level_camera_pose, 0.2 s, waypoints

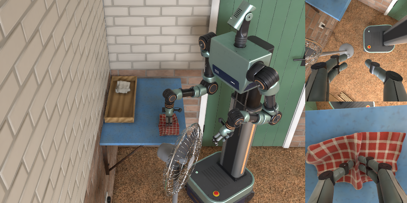R 98 1484 1612, 0 100 0, 0 0 -100, 10, tips 0 -14 145, 12 13 147, -12 12 147. L 388 1380 1340, -22 96 17, 88 12 46, 42, tips 0 30 146, 12 -29 146, -12 -29 147. Base. Camera 2322, 0 63 78, 100 1 0
R524871653500600500500500400010t500500500i500500500m500500500 L597845585478596517588512546042t500500500i500500500m500500500 B500500500

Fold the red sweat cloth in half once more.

R525872653500600500500500400000t500505500i500495500m500495500 L597845585478596516588512546042t500500499
